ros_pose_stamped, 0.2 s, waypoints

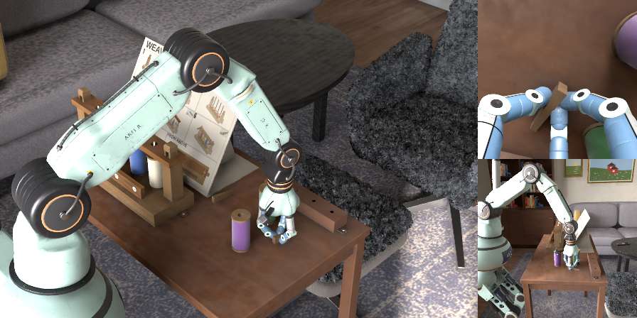R 490 -97 14, 1 0 -100, 14 99 0, 7, tips 0 -15 146, 7 7 143, -7 7 143. Base. Camera -518 -1058 1229, 55 60 -58, 74 -68 0
pose: {position: {x: 0.4904, y: -0.0966, z: 0.0142}, orientation: {x: 0.072, y: 0.997, z: -0.002, w: 0.003}}
gripper: {position: 0.0068}
thumb: {thumb_x: 0.0000, thumb_y: -0.0150, thumb_z: 0.1461}
index: {index_x: 0.0067, index_y: 0.0065, index_z: 0.1433}
middle: {middle_x: -0.0073, middle_y: 0.0065, middle_z: 0.1433}
base: {forward: 0.0000, left: 0.0000, turn_left: 0.000}

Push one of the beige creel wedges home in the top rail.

pose: {position: {x: 0.4904, y: -0.0966, z: 0.0222}, orientation: {x: 0.072, y: 0.997, z: -0.002, w: 0.003}}
gripper: {position: 0.0000}
thumb: {thumb_x: 0.0000, thumb_y: -0.0064, thumb_z: 0.1422}
index: {index_x: 0.0039, index_y: 0.0015, index_z: 0.1413}
middle: {middle_x: -0.0046, middle_y: 0.0024, middle_z: 0.1413}
base: {forward: -0.0001, left: -0.0001, turn_left: 0.000}
